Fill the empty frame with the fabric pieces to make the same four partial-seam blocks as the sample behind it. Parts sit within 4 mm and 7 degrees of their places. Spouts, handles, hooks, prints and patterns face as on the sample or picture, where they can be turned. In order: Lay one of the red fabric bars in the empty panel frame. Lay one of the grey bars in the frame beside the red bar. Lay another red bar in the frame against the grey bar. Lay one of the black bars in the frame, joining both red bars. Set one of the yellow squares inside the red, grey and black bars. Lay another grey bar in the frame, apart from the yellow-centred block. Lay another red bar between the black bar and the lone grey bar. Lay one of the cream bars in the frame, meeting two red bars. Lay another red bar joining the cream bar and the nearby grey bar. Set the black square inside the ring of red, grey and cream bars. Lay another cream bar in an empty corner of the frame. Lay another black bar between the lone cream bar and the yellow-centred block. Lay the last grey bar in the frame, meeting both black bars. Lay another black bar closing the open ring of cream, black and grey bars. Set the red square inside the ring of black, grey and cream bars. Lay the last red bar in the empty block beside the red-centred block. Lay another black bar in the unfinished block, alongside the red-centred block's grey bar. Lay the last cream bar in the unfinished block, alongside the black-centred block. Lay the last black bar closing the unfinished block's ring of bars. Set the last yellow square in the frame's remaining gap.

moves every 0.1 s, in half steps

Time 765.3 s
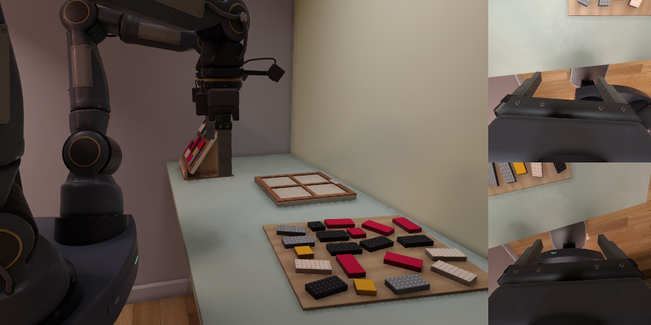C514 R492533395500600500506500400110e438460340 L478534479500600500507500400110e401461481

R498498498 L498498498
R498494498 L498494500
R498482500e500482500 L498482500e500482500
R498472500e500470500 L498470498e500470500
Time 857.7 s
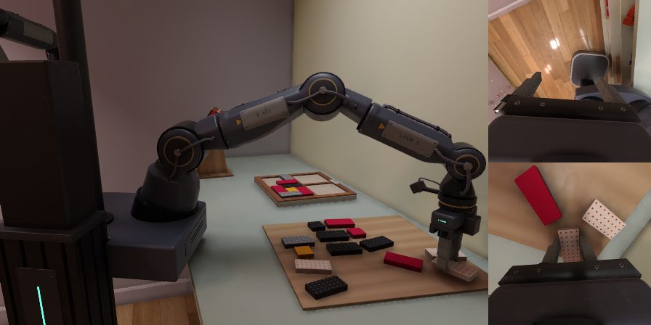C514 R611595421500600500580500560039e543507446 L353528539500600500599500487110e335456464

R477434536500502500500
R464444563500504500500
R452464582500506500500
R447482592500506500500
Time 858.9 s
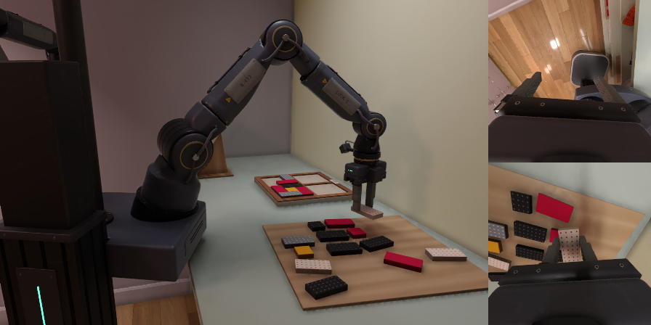C514 R580585477501600500588499548039e522476471 L353528539500600500599500487110e335456464

R445498595500508502500
R445498595500508500500
R447498592500506500500
R447498594502506500500
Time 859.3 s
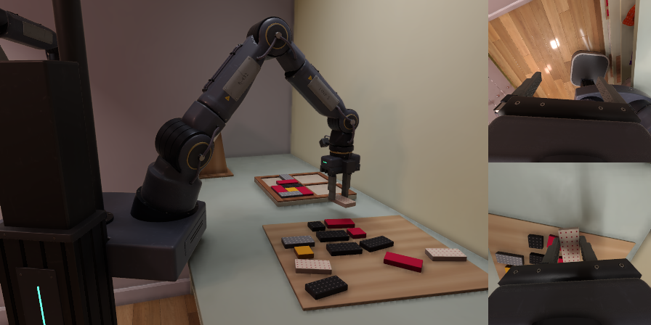C514 R569585498500600500590500543039e516473478 L353528539500600500599500487110e335456464

R445500593502508500500e472496544
R445498593500508500500
R445498595500508500500
R447498594500508500500
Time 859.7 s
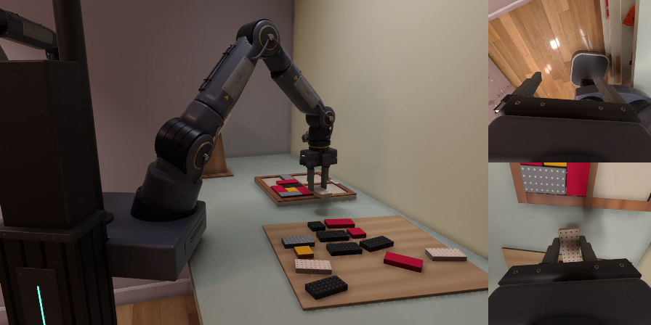C514 R559585516500600500592500538039e509473487 L353529539500600500599500487110e335456464

R447498592502508500500
R447498594502506500500
R445498595500506500500
R447498594500508500500
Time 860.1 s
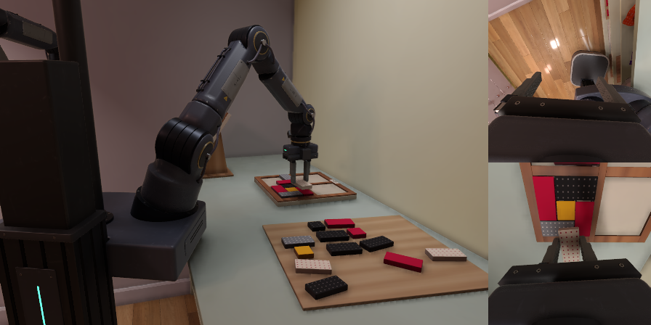C514 R548585536501600500594500533039e504475497 L353529539500600500599500487110e335456464

R445500593500508500500
R445500593502508500500
R447500592502508500500
R449500592502506500500
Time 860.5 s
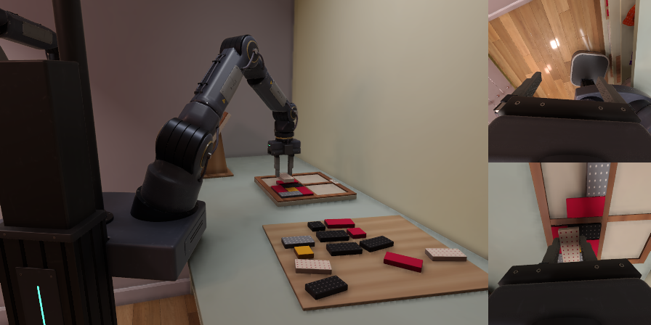C514 R535585559501600500596499527039e497480507 L353529539500600500599500487110e335456464

R449506592500506500500
R452514584e469546553
R460522567
R476522538502502500500
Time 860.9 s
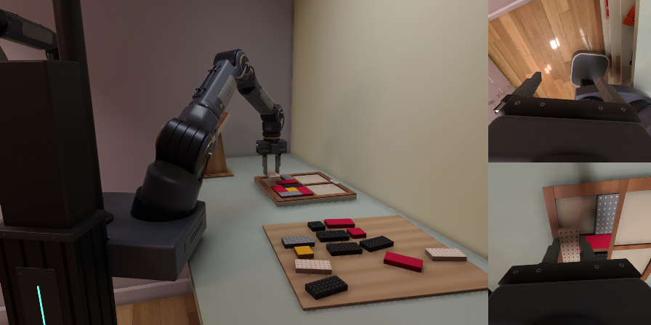C514 R525589576501600499597500524039e491489518 L353529539500600500599500487110e335456464

R491518515
R500510504
hold
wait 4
R500498496
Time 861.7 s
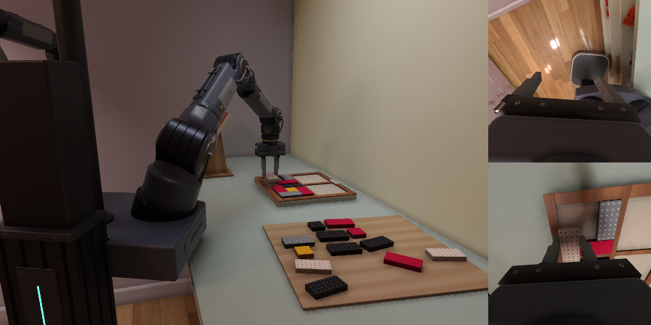C514 R525591577500600500597500524039e491491520 L353529539500600500599500487110e335456464

hold
hold
hold
R500502498
R498506498
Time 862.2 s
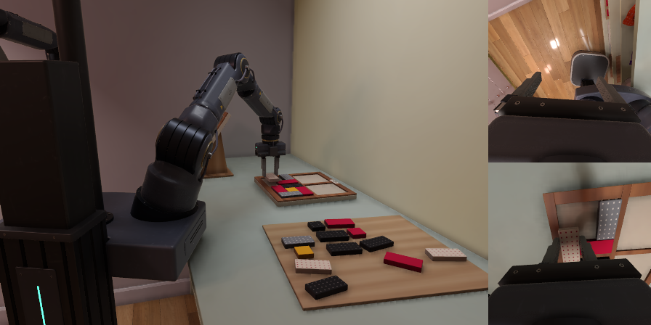C514 R525591577500600500597499524039e491491520 L353529539500600500599500487110e335456464

R498508498
R498508498
R500510498
R500510498
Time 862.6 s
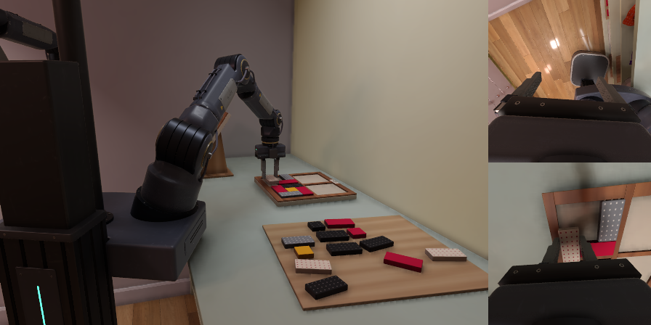C514 R525594577500600500597500524039e491492520 L353529539500600500599500487110e335456464

R500508498
R500508498
R498510498
R498508500
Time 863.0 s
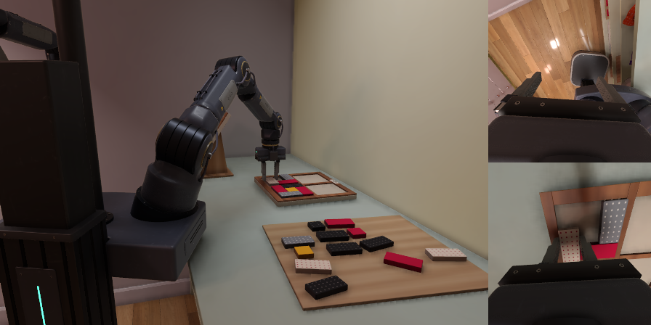C514 R525596577500600500597499524039e492493521 L353529539500600500599500487110e335456464

R500506498
R500502498
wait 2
R500502498500500500510
R500502498500500500505
hold
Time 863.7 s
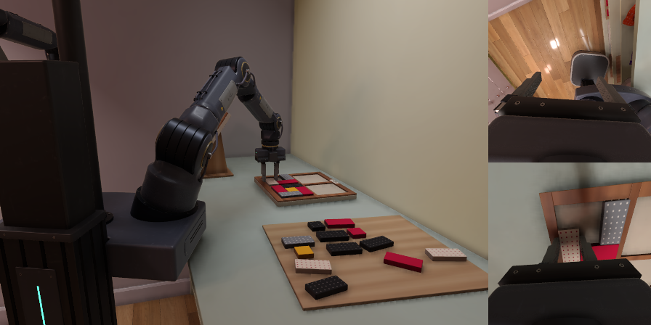C514 R525597577501600500597499524039e492494521 L353529539500600500599500487110e335456464

hold
R500500498
hold
hold
hold
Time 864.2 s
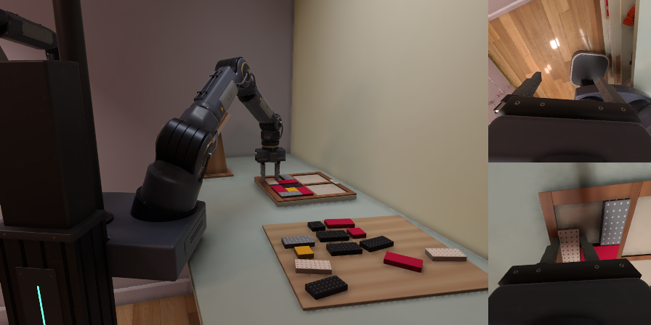C514 R525597577501600500597499524044e492494521 L353529539500600500599500487110e335456464

R500484498
R503468490500500500505
R515458465500506500500
R528458438500514500500
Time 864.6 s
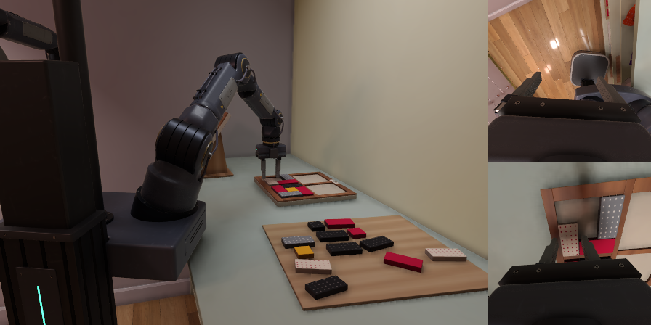C514 R526592574501600500598499522049e492490518 L353529539500600500599500487110e335456464

R535470421500524500500
R538484417500532500500
R537494419500538500500
R535498421500538500500e508478475
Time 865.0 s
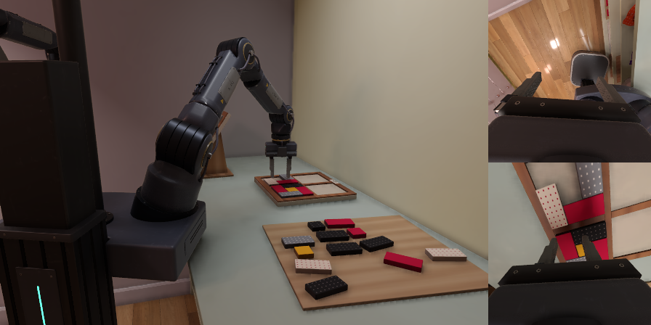C514 R533588559501600500600499504049e495480509 L353529539500600500599500487110e335456464

R533498425500538500500
R533498425500538500500
R535498423500538500500
R535498423498536500500
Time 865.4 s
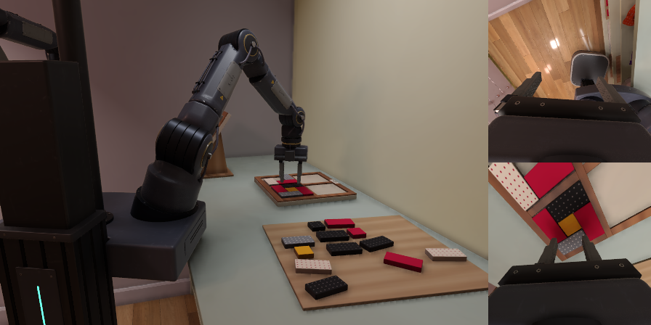C514 R542588541501600500596500472049e497476504 L353529539500600500599500487110e335456464

R535498425500536500500
R535498421500538500500
R535498423500536500500
R535498423500538500500
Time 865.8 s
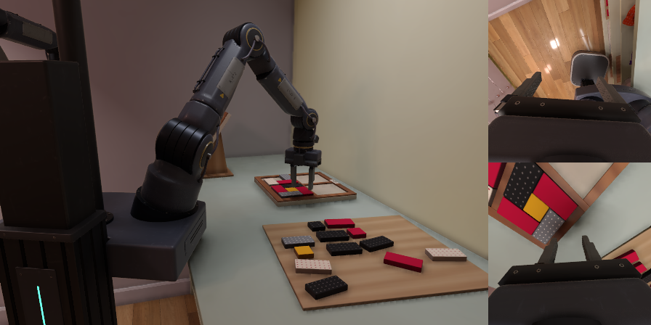C514 R549587525501600500585500447049e501474498 L353528539500600500599500487110e335456464

R533498423500538500500
R533498423500536500500
R535498423500536500500e517500486
R535500423500538500500
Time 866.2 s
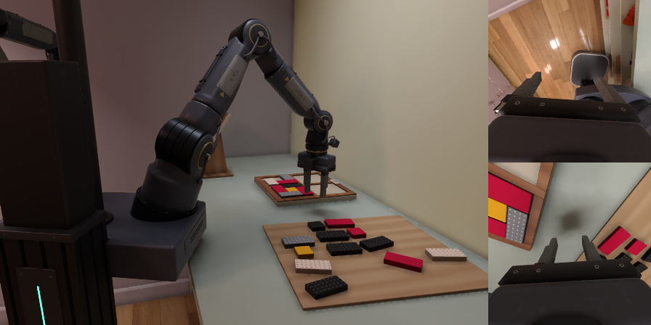C514 R557587508500600500567500425049e504473493 L353528539500600500599500487110e335456464

R533500423500538500500
R533498423500536500500
R533498425500536500500
R535498423500538500500
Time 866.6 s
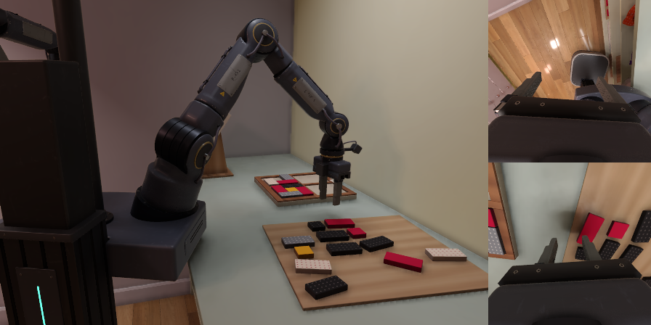C514 R564587494500600500546500411049e509473489 L353529539500600500599500487110e335456464

R535498425500536500500
R535498421500538500500
R535498423500538500500
R533498425500536500500
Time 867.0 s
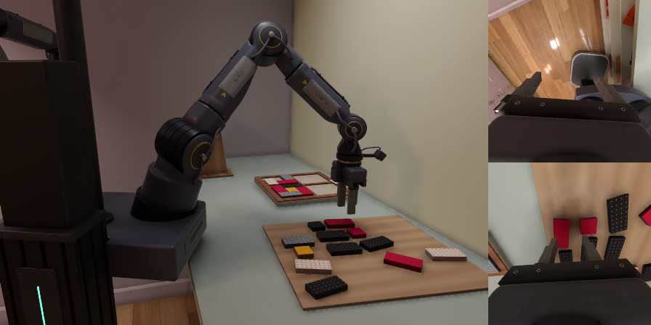C514 R572587476500600500517500401049e515476485 L353528539500600500599500487110e335456464

R535498421498538500500
R533500423500538500500
R533500423500538500500e531528489
R533498423500536500500
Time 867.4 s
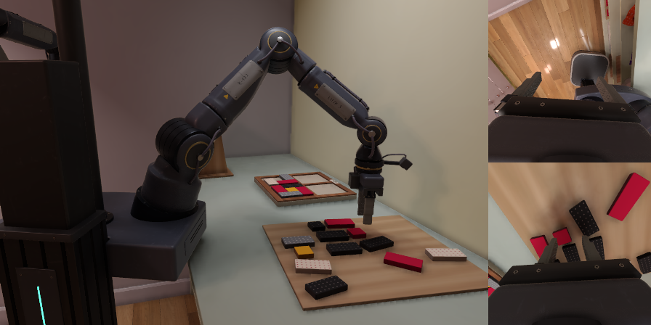C514 R580588459500600500488500401049e522481482 L353529539500600500599500487110e335456464

R533498423500538498500
R535498423500538498500
R535500421500536500500
R536506417500534500500
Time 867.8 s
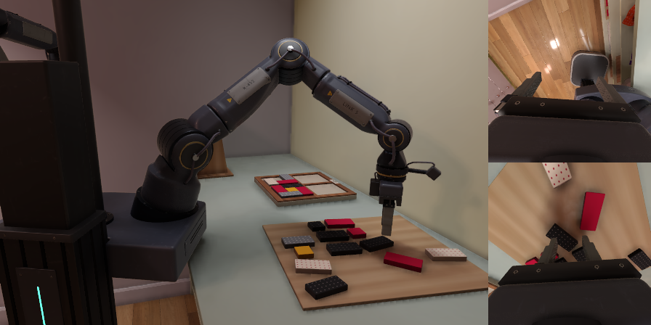C514 R587588443500600500461500408049e530488476 L353528539500600500599500487110e335456464

R535514419500526500500
R531520428500516498500
R520522452
R508518477
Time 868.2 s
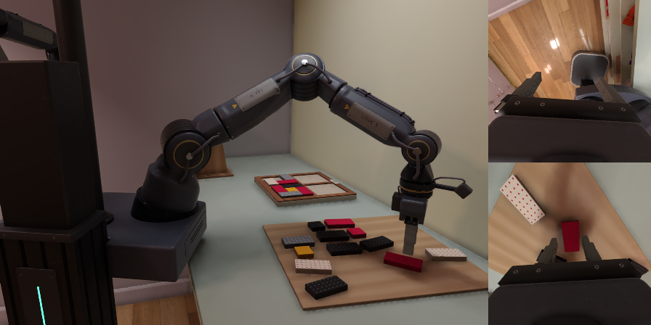C514 R594592428500600500449500414049e538497469 L353528539500600500599500487110e335456464

R501510494500500500500
hold
hold
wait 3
R498498502
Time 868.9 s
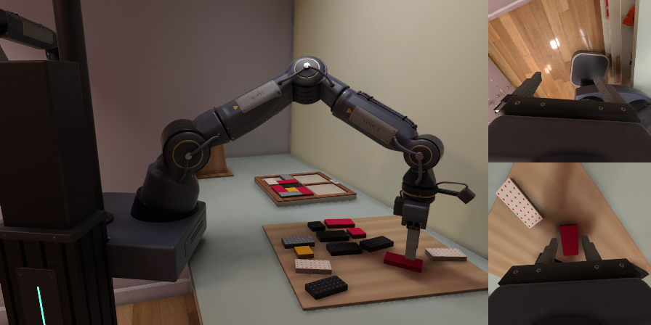C514 R594593428500600500449500414049e538498468 L353528539500600500599500487110e335456464

hold
hold
hold
R498510498
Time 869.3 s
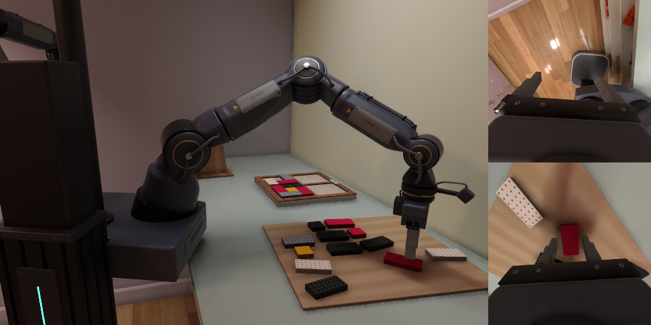C514 R594593428500600500449500414049e538498468 L353528539500600500599500487110e335456464

R498520498
R498524500
R498520500
R498514500
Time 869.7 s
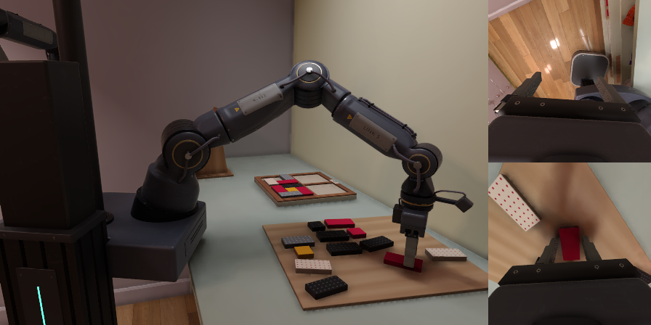C514 R594598428500600500449500414049e540501468 L353528539500600500599500487110e335456464

R498506498500500500485
R498502498
hold
R498500500
hold
R498500500500500500493
hold
hold
R498500500500500500504
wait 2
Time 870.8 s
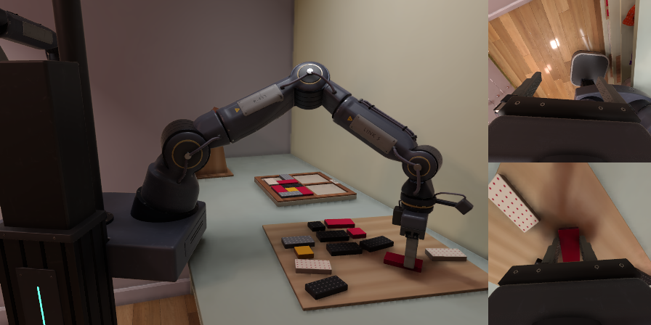C514 R594599428500600500449500414039e540501468 L353528539500600500599500487110e335456464

R498486500
R496468504e491484511
R490444519
R482432545500496500500
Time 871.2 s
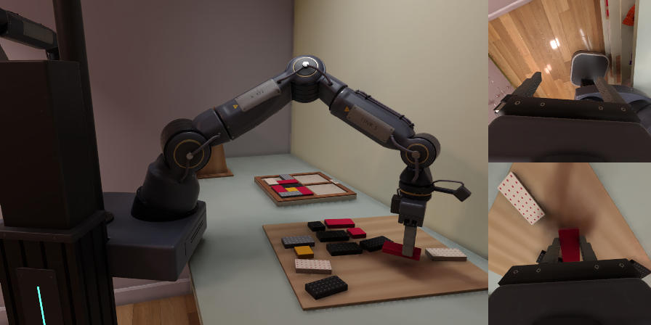C514 R594593430500600500449500414039e538497470 L353528539500600500599500487110e335456464

R470446570500492500500
R461464593500488500500
R457482602500486500500
R456494604500484500500
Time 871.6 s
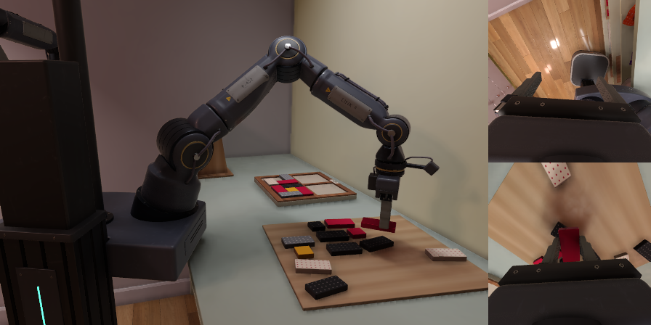C514 R585585451500600500457500410039e527485479 L353528539500600500599500487110e335456464

R456498606500484500500e451472548
R458498605500484500500
R459498603500484500500
R456498604500484500500
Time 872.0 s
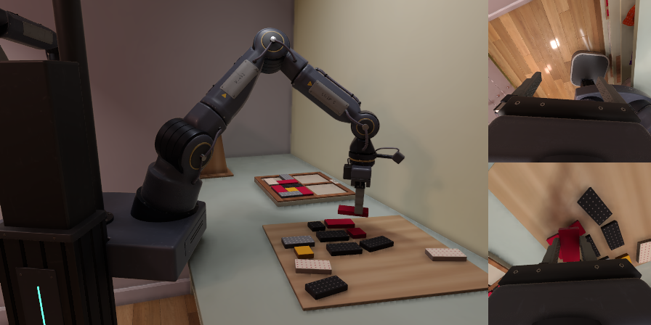C514 R576585474501600500469500405039e517480488 L353528539500600500599500487110e335456464

R456500604500484502500
R459500603502486502500
R456500604502484500500
R457498602500484500500
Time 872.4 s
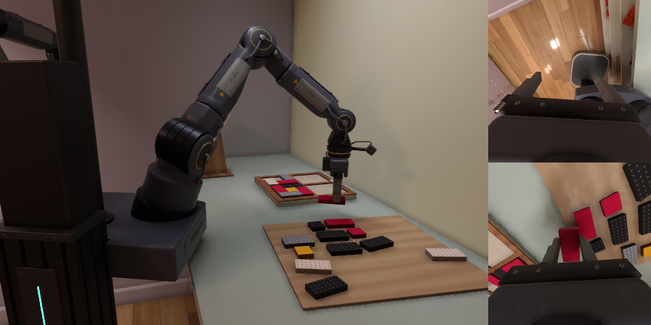C514 R567585496500600500480500402039e508477495 L353528539500600500599500487110e335456464

R459498603500484500500e458502542
R459498603502484500500e460506543
R459498603502484500500e462508539
R459498603500484500500
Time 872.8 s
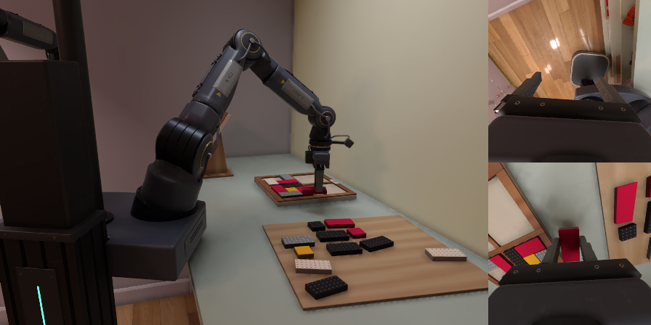C514 R559585519500600500492500400039e499478504 L353529539500600500599500487110e335456464

R456498604500484500500
R456500604502484500500
R459500603502486500500
R459498601500486500500
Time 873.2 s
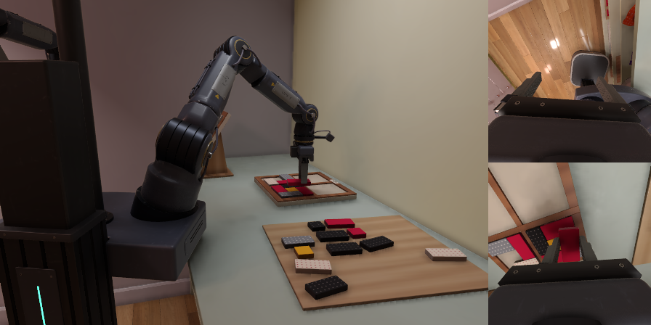C514 R550585542500600500503500400039e492482512 L353529539500600500599500487110e335456464

R456498604500484500500
R459498603500484500500
R459498603502484500500
R459500603502484500500e480546538
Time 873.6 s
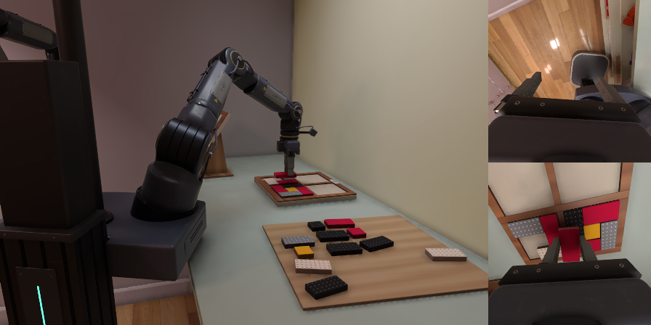C514 R542585562500600500514500401039e487489520 L353529539500600500599500487110e335456464

R459502601502486500500
R459506601502486500500
R463514593502490500500
R471522578500494500500
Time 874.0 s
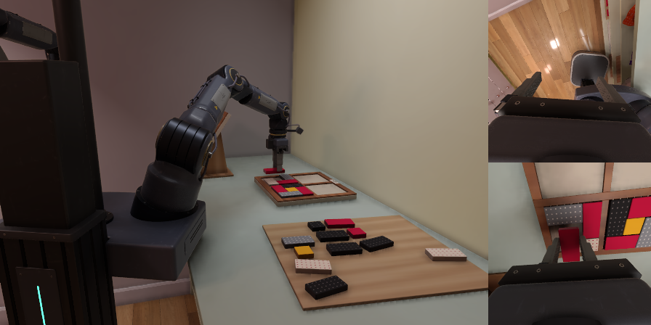C514 R532587585500600500524500403039e485501527 L353529539500600500599500487110e335456464

R482522547
R492518519
R498508504
R498504500
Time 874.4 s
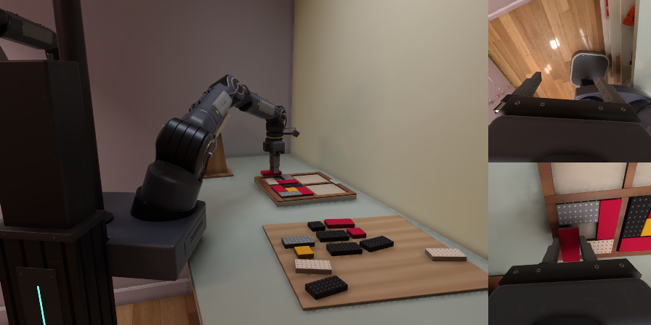C514 R531591590500600500524500403039e486508530 L353529539500600500599500487110e335456464

hold
hold
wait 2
R500498496
hold
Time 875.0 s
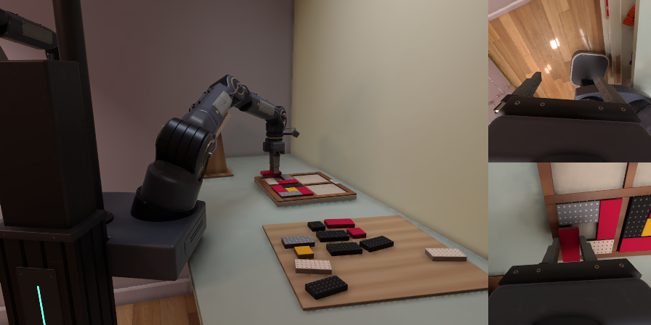C514 R531591590500600500524500403039e486508530 L353529539500600500599500487110e335456464

R500498496
hold
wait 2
R500500498
R500504500
